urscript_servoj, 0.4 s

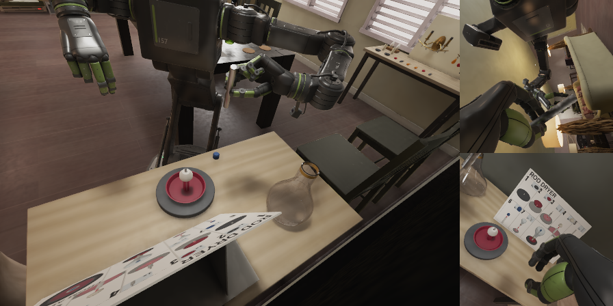R joints 103 40 -81 114 -95 71 -144, 445 -54 1088, 0 -1 -100, 74 67 -1, 19, tips 15 30 124, 24 64 125, 6 64 125, -10 40 66, -21 39 59. L joints 93 84 -96 103 3 71 19, 406 243 1126, 57 -79 -21, 72 61 -33, 9, tips 15 -35 124, 23 -59 125, 6 -59 125, -10 -42 56, -22 -41 51. Torso joints 406. Base. Camera 869 276 1379, -70 -1 -71, -15 98 13
servoj([1.7901, 0.6976, -1.4204, 1.9886, -1.6636, 1.2401, -2.5197]) # right
rq_move(203) # right
set_thumb([0.015, 0.030, 0.124]) # right
set_index([0.024, 0.064, 0.125]) # right
set_middle([0.006, 0.064, 0.125]) # right
set_ring([-0.010, 0.040, 0.066]) # right
set_little([-0.021, 0.039, 0.059]) # right
servoj([1.6196, 1.4723, -1.6785, 1.7906, 0.0452, 1.2351, 0.3247]) # left
rq_move(231) # left
set_thumb([0.015, -0.035, 0.124]) # left
set_index([0.023, -0.059, 0.125]) # left
set_middle([0.006, -0.059, 0.125]) # left
set_ring([-0.010, -0.042, 0.056]) # left
set_little([-0.022, -0.041, 0.051]) # left
set_torso([0.406])
set_base([0.000, 0.000, 0.0000])

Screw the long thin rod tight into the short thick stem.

servoj([1.7899, 0.6983, -1.4206, 1.9920, -1.6648, 1.2395, -2.5171]) # right
rq_move(202) # right
set_middle([0.006, 0.063, 0.126]) # right
servoj([1.5015, 1.1485, -1.7914, 1.5452, 0.0726, 1.3777, -0.1302]) # left
rq_move(255) # left
set_thumb([0.016, -0.053, 0.117]) # left
set_index([0.022, -0.051, 0.122]) # left
set_middle([0.005, -0.049, 0.121]) # left
set_little([-0.021, -0.041, 0.052]) # left
set_base([0.000, 0.000, -0.0003])
